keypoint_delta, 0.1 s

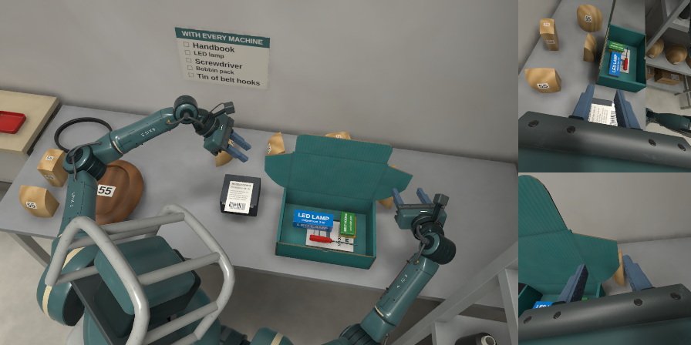R 421 904 590, -1 34 94, 100 -2 2, 58. L -28 879 709, 72 68 -12, -16 -1 -99, 34. Base. Camera 1964, 1 81 59, 100 -2 0

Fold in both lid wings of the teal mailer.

R510510518500500501500501500 L515509512501500503500499503 B500500500
